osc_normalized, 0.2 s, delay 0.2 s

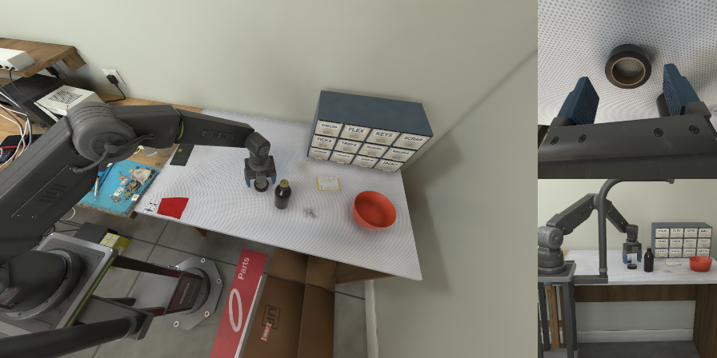R 429 -374 811, 0 0 -100, 37 -93 0, 80. Camera 88 -484 1373, 53 12 -84, 23 -97 0

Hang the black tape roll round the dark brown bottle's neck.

[0.008, -0.005, -0.108, 0.000, 0.000, 0.000, -0.70]
